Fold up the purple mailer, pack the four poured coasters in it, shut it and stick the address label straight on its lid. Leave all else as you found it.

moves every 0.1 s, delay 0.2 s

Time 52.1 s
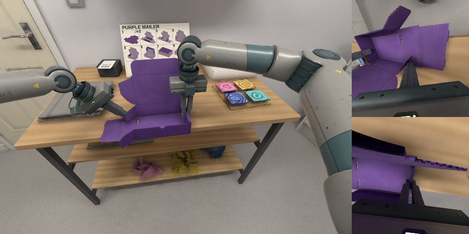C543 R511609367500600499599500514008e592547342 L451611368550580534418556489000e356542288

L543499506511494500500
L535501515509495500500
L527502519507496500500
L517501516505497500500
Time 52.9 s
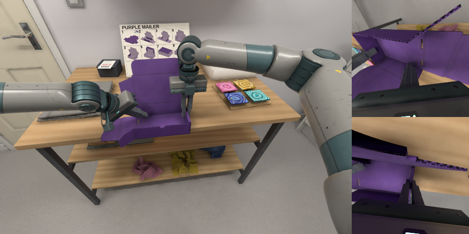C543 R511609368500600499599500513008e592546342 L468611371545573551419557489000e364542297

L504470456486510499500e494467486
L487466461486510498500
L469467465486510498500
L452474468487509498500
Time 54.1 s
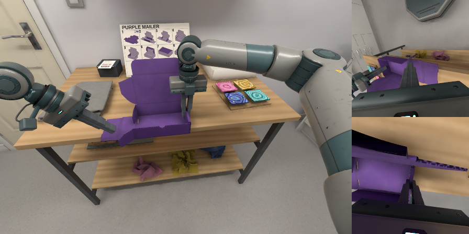C543 R511609368500600500599500513008e592546342 L448597332555581521419558490000e344537266

L528533497504497500500e512505526
L522534514504497500500e514508531
L511528524
L496518529
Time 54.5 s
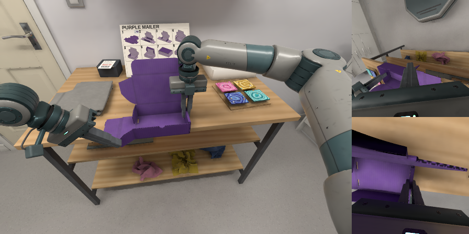C543 R511609368500600499599500513008e592546342 L455606328553581526419557490000e345538270

L485508532500500500500
L484502535498502500500
L490499538495503500500
L502498539494505499500
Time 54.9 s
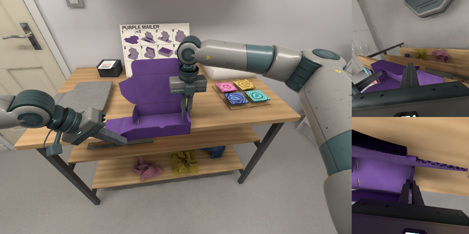C543 R511609368500600500599500513008e592547342 L453611337553580526419557490000e347541274

L513498537493505499500e524500538
L524498532492506499500e529500543
L533499525491506499500e534500546
L538500513490507499500e535502544
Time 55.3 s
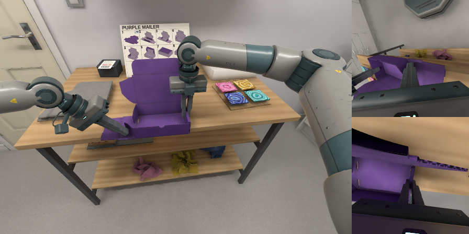C543 R511609368500600499599500511008e592547342 L455611348555581517419557490000e353541283

L540501503489507498500e533503539
L537501492490507498500e527505531
L531502487492506499500
L520501487495504499500
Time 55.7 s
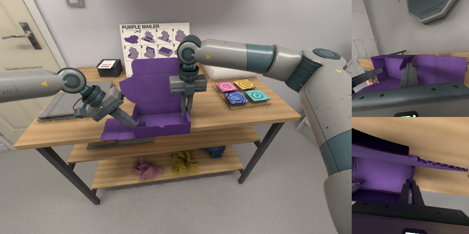C543 R511608368500600499599500513008e592546342 L466611351557582503419557490000e363541295

L511500494
L505497513505497500500
L502493531511492501500
L501484539517488502500
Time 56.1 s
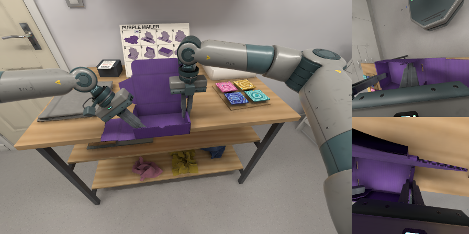C543 R511609368500600500599500513008e592546342 L471611349558582499419557490000e365542298

L499474536519487503500
L490463520516489502500e493469485
L479457502512492501500e484471474
L464462485504497500500
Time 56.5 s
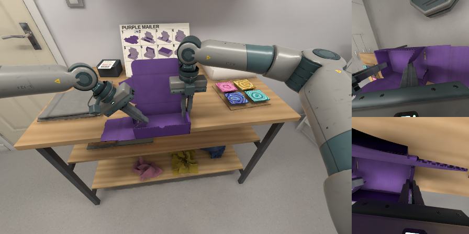C543 R511609367500600500599500513008e592546342 L470605360555581520419557490000e366536297

L452472475497501500500
L443487470493503500500
L439500469492503501500e467514459
L437511470492502502500e469516459
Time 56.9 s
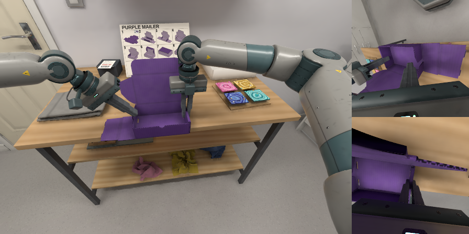C543 R511608368500600500599500513008e592546342 L458595355554581522419557489000e356532286

L437519471493501503500e472516460
L437523472494499503500e474517459
L440524474494499503500
L456518481
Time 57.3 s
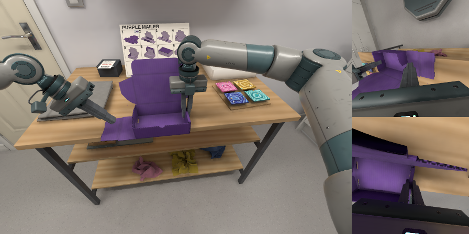C543 R511609368500600500599500513008e592546342 L438600347553584516417555486000e347537272

L474511489
L490504495
hold
L500500499500500501500
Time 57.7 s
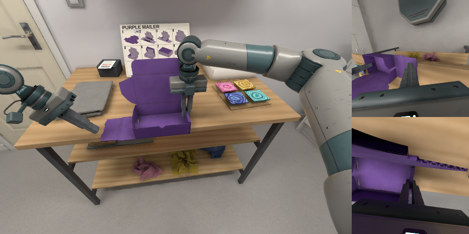C543 R511609368500600500599500513008e592547342 L427605342551585513417553483000e343540265

hold
L501499499
L498500498
L482506492498499501500
L466513486497499502500
L467513486
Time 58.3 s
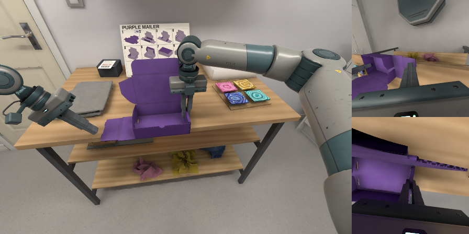C543 R511609368500600499599500513008e592546342 L426605342551585513416552483000e342541264

L478509490
L491503495
hold
hold
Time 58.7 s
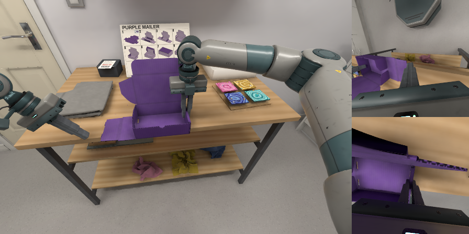C543 R511609368500600500599500513008e592547342 L418609339550586511416551481000e340544259

hold
L501520499500500501540e502504506
L502539499500500501540e502509508
L508548500500500500540
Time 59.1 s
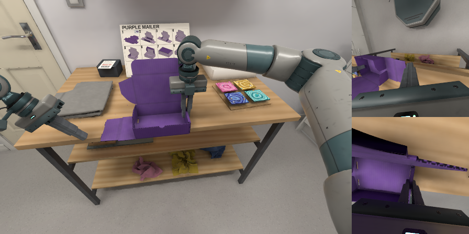C543 R511609368500600500599500513008e592547342 L417610339549586511416550481012e340544258

L515540500500500500516
L519516501
L520491501
L518470502500500503500
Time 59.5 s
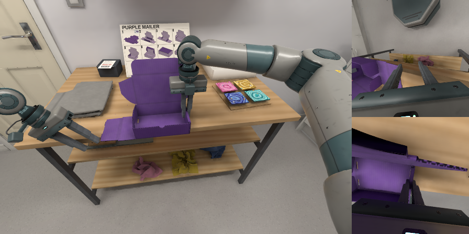C543 R511609368500600499599500513008e592546342 L420622339549586511416550481056e341547262

L519458502499500505500
L522454506499502508500e516469526
L524455510498504511500e523464536
L523458516498506513500e530462544
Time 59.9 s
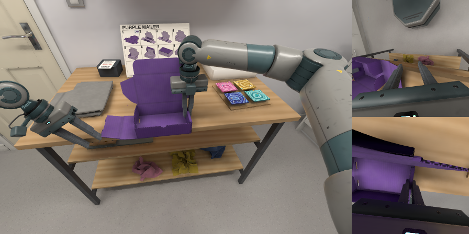C543 R512609368501600500599499512008e592546342 L424613339545589510413546481056e343542265

L522460520497507515500e536460548
L524463523497507516500
L527466524497505518500
L531469523497502519500
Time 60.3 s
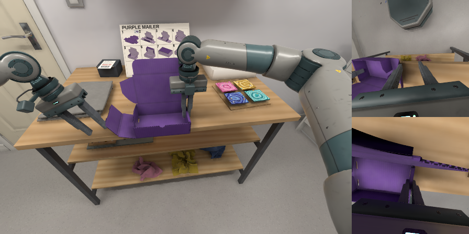C543 R511609368501600499599499512008e592546342 L431601345533594505407533486056e352530278

L533471522498501520500
L535475520498500520500
L536479519498500519500e566465543
L534486517499500514500e558474536
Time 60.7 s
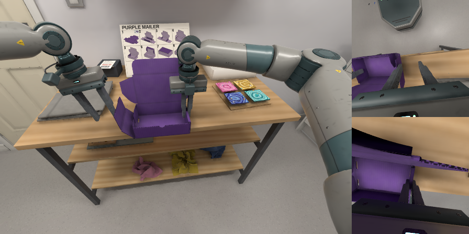C543 R511609368501600499599500512008e592546342 L440592352513599501402513488056e369518293

L532492515500500509500
L528497513
L526500511
L525503510
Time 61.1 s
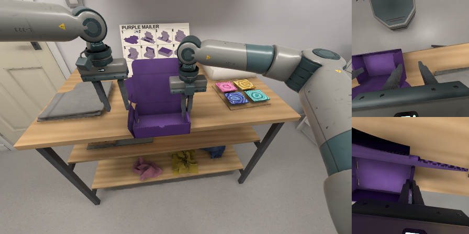C543 R511609368500600499599500512008e592546342 L450589357500600500401500488056e384511303

L525505509
L524509508
L522512507
L519517505
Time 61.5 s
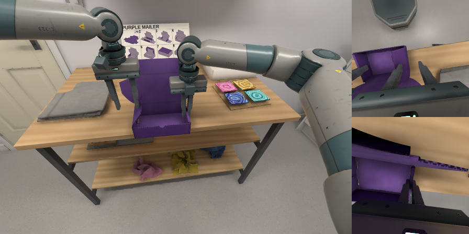C543 R511609368500600499599500512008e592546342 L457591360500600500401500488056e391512307

L515520503e513509511
L509524501
L504525500
L499526499
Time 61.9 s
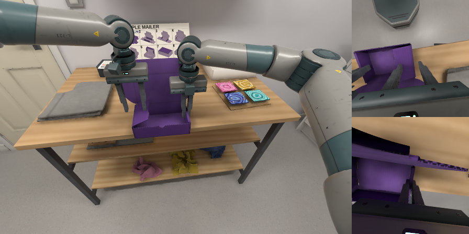C543 R511609368500600499599500512008e592546342 L462596361500600500401500488056e395514311

L494526498
L491526498
L489524498
L491517498
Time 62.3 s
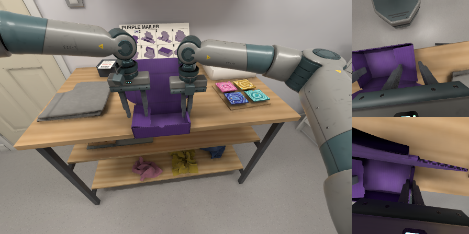C543 R511609368500600500599500512008e592546342 L462604361500600501401500488057e394518312

hold
hold
hold
hold
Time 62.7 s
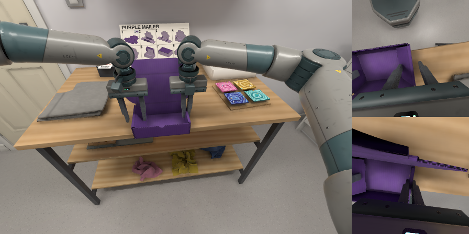C543 R511609368500600499599500512008e592546342 L460609361501600501401501488057e392520312

hold
L499500499500500501460
L499500499500500501460
L499500499500500501460
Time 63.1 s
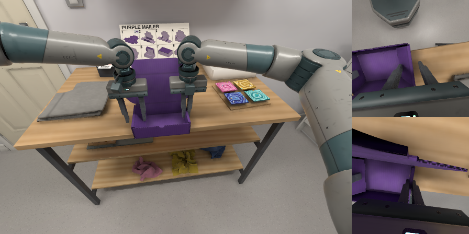C543 R511609368500600499599500512008e592546342 L460609361500600501401501488055e392520312

L498499499500500500475
hold
hold
R500499501 L499499500
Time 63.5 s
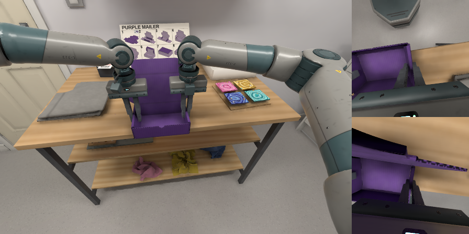C543 R511609368499600499599501512008e592547342 L460609361502600501401502488016e391521312

R499495508 L498495508
R499491516 L497491515
R498490516 L497491515
hold
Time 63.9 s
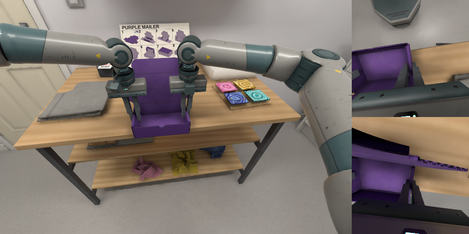C543 R511608369500600499599500513008e591546342 L459608363502600501401502488013e392521312

L500496504
L501497501500500501500
hold
hold
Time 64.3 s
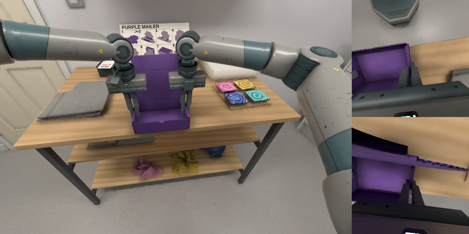C543 R511606372500600500599500513008e590545342 L458606365500600500401500488008e393521313

L501499499
R499499499 B506500500
B515500500
B527499500
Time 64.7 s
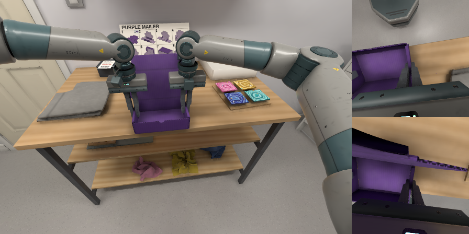C543 R511606372500600500599500513008e590545343 L458606366500600500401500488008e394521313

B536499500
B544499500
B549499500
B550499500
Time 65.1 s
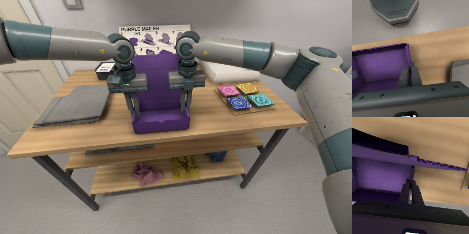C543 R510607373500600500599500513008e589546343 L458607366500600500401500488008e394521313

B549499500
B545499500
B539499501
B530499501
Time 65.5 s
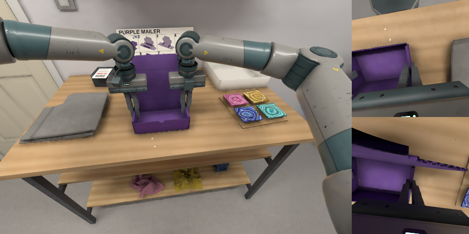C543 R511607372500600500599500513008e590545342 L459607365500600500401500488008e394520312

B519499500
B508500500
hold
hold
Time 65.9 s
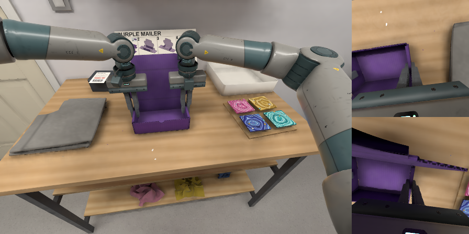C543 R511607371500600499599500513008e590545341 L459607365500600500401500488008e394520311

hold
hold
R500506504 L500506504
R500509505 L500510506
